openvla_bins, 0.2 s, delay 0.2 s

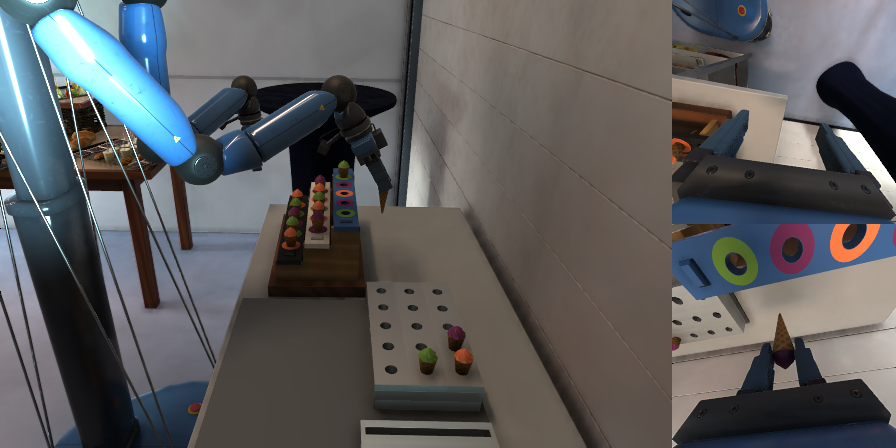R 109 -95 1109, 47 80 37, 1 -43 90, 31. L -238 -194 1517, 13 89 44, 1 -44 90, 94. Base. Camera 638, 1 -90 -44

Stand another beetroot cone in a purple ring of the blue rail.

107 104 156 128 128 128 81 128 128 128 128 128 128 255 128 128 128
